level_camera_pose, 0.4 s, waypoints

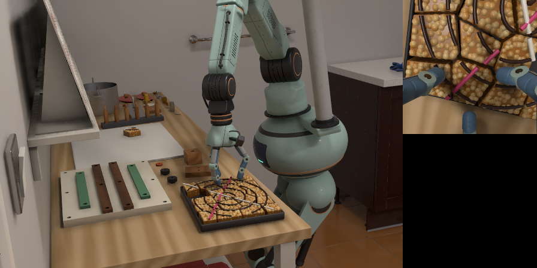R 38 521 1351, 2 100 -8, -100 2 1, 65, tips 0 -40 147, 36 21 147, -35 19 146. Base. Camera 1418, -2 28 96, 100 6 0
R509630588502600492400502501065t500500500i500500500m500500500 B500500500

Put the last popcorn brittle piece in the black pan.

R509627589502600492400502500066m500501500
